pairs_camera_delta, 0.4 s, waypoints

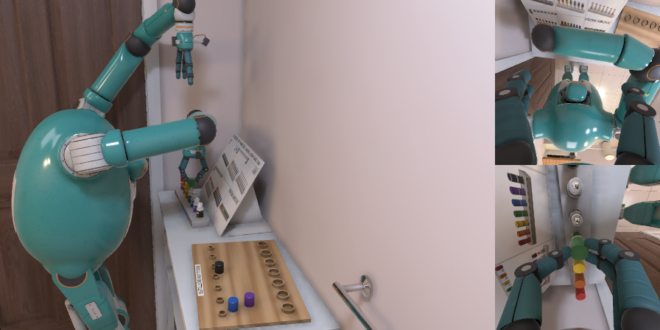R -211 54 1706, -9 95 29, -94 1 -35, 16, tips 0 -16 144, 12 17 146, -12 17 146. L -208 -294 1485, -2 95 32, 33 31 -89, 126, tips 0 75 145, 12 -74 147, -12 -74 147. Base. Camera 723, 3 -95 -32

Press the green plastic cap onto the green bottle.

R: position x=-5 y=+1 z=+12 rotation rx=+0.4 ry=+0.1 rz=-0.1 grip=-15 thumb thumb_x=+0 thumb_y=+19 thumb_z=-9 index index_x=+0 index_y=-17 index_z=-6 middle middle_x=+0 middle_y=-15 middle_z=-5 | L: position x=+0 y=+0 z=+0 | base forward=+0 left=+0 turn_left=+0.0
